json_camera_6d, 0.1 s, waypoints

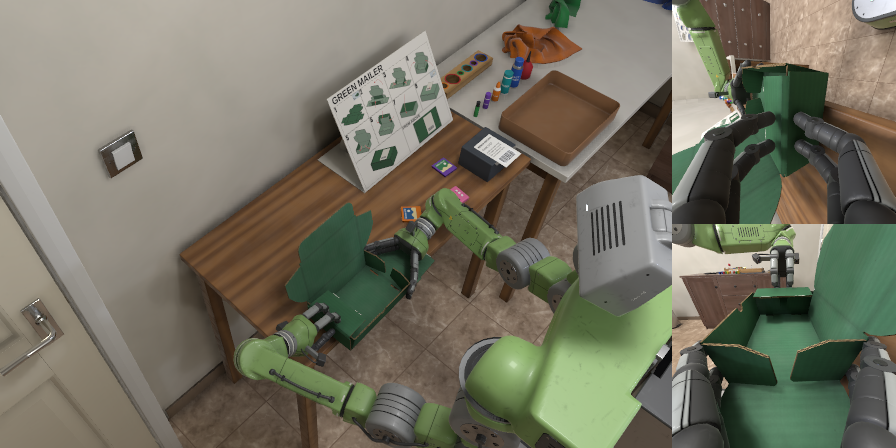R 123 130 1636, -65 71 -27, -74 -53 41, 126, tips 18 -86 141, 18 90 139, -18 81 143, -18 -81 144. L -20 231 1507, 58 -18 80, -36 82 44, 20, tips 18 18 146, 18 -18 146, -18 -18 146, -18 21 147. Base. Camera 2182, 0 -61 -79
{"right": {"position": [0.123, 0.130, 1.636], "rotation": [-0.151, -0.468, -0.871, -0.743, -0.527, 0.412], "gripper": 0.126, "thumb": [0.018, -0.086, 0.141], "index": [0.018, 0.090, 0.139], "middle": [-0.018, 0.081, 0.143], "ring": [-0.018, -0.081, 0.144]}, "left": {"position": [-0.020, 0.231, 1.507], "rotation": [0.735, 0.538, -0.412, -0.356, 0.824, 0.441], "gripper": 0.020, "thumb": [0.018, 0.018, 0.146], "index": [0.018, -0.018, 0.146], "middle": [-0.018, -0.018, 0.146], "ring": [-0.018, 0.021, 0.147]}, "base": [0.000, 0.000, 0.000]}

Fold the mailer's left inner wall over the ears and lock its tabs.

{"right": {"position": [0.123, 0.130, 1.636], "rotation": [-0.153, -0.463, -0.873, -0.741, -0.530, 0.412], "gripper": 0.126, "thumb": [0.018, -0.084, 0.142], "index": [0.018, 0.086, 0.141], "middle": [-0.018, 0.080, 0.143], "ring": [-0.018, -0.081, 0.144]}, "left": {"position": [-0.020, 0.230, 1.507], "rotation": [0.735, 0.537, -0.414, -0.347, 0.823, 0.450], "gripper": 0.020, "thumb": [0.018, 0.018, 0.147], "index": [0.018, -0.018, 0.146], "middle": [-0.018, -0.018, 0.146], "ring": [-0.018, 0.017, 0.146]}, "base": [0.000, 0.000, 0.000]}
